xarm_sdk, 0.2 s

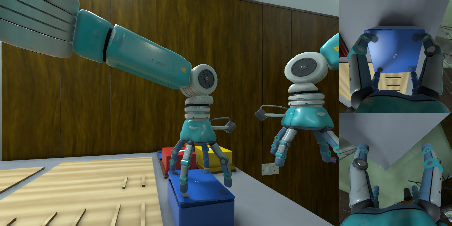R 480 -322 131, 0 1 -100, 20 -98 -1, 126, tips 0 -73 123, 72 0 123, 0 72 124, -73 0 123. L 477 -65 101, 0 0 -100, -56 -83 0, 120, tips 0 67 124, 67 0 124, 0 -67 124, -67 0 124. Base. Head 0 0. Camera 168 0 243, 100 0 0, 0 -100 0
right.set_servo_cartesian([480.1, -322.4, 130.9, -179.5, -0.3, 11.4])
right.set_gripper_position(850)
right.move_thumb(0.0, -72.7, 123.2)
right.move_index(72.5, 0.0, 123.2)
right.move_middle(0.0, 72.1, 123.5)
right.move_ring(-72.5, 0.0, 123.2)
left.set_servo_cartesian([476.5, -64.8, 101.4, -179.8, 0.0, -34.0])
left.set_gripper_position(811)
left.move_thumb(0.0, 66.9, 123.5)
left.move_index(66.9, 0.0, 123.9)
left.move_middle(0.0, -66.8, 123.7)
left.move_ring(-66.6, 0.0, 123.7)
base.move(0.0, 0.0, 0.0)
head.move(0.1, 0.1)

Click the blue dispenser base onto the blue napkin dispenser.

right.set_servo_cartesian([480.1, -322.4, 130.8, -179.5, -0.3, 11.4])
right.move_thumb(0.0, -72.1, 123.7)
right.move_index(72.1, 0.0, 123.0)
right.move_middle(0.0, 72.0, 123.5)
right.move_ring(-72.1, 0.0, 123.2)
left.set_servo_cartesian([477.0, -64.9, 91.9, -179.8, -0.1, -34.2])
left.set_gripper_position(779)
left.move_thumb(0.0, 63.5, 124.5)
left.move_index(61.9, 0.0, 125.5)
left.move_middle(0.0, -61.8, 125.2)
left.move_ring(-61.2, 0.0, 125.2)
